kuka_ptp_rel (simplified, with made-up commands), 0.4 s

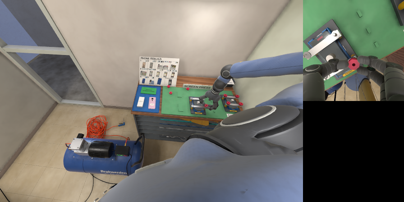R joints 25 96 -64 109 -51 -6 -97, 397 -729 78, 0 1 -100, -94 -33 0, 20, tips 0 -24 159, 15 19 160, -15 19 160. Torso joints 931. Base. Head -28 52. Camera 119 -47 880, 54 -28 -79, -47 -88 -1

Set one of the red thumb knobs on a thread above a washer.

PTP_REL {A1 -0.13, A2 -0.32, A3 -0.08, A4 -0.26, A5 0.16, A6 -0.17, A7 -0.09}
GRIP(5.5)
